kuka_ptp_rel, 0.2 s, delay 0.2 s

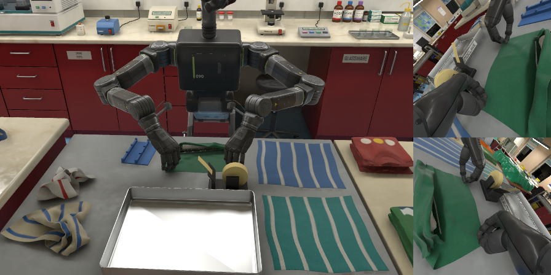R joints 86 34 -71 79 83 -60 -11, 631 -111 816, 1 1 -100, 61 79 2, 0, tips 15 47 121, 21 55 124, 4 54 123, -12 54 122, -28 56 110. L joints 88 37 -76 89 71 -58 14, 617 109 815, 1 -2 -100, -79 61 -2, 0, tips 15 -47 121, 21 -55 124, 4 -54 124, -12 -54 122, -28 -56 109. Torso joints 169. Base. Camera 1634 68 1520, -86 -4 -51, -5 100 0

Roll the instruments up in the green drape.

R: PTP_REL {A1 0.09, A2 0.14, A3 0.03, A4 0.43, A5 -0.07, A6 -0.15, A7 0.35}
R: GRIP(18.2)
R: SET_thumb({thumb_x -0.7, thumb_y -11.2, thumb_z 3.1})
R: SET_index({index_x 0.0, index_y 6.6, index_z 1.4})
R: SET_middle({middle_x -0.1, middle_y 4.0, middle_z 0.9})
R: SET_ring({ring_x 0.0, ring_y 3.5, ring_z -0.2})
R: SET_little({little_x 0.2, little_y 4.5, little_z 0.0})
L: PTP_REL {A1 0.11, A2 0.13, A3 0.23, A4 0.21, A5 0.72, A6 -0.16, A7 -0.86}
L: GRIP(17.5)
L: SET_thumb({thumb_x -0.6, thumb_y 10.8, thumb_z 2.8})
L: SET_index({index_x 0.1, index_y -5.9, index_z 1.2})
L: SET_middle({middle_x 0.0, middle_y -4.3, middle_z 1.3})
L: SET_ring({ring_x 0.4, ring_y -3.9, ring_z 0.0})
L: SET_little({little_x 0.0, little_y -2.5, little_z 0.0})
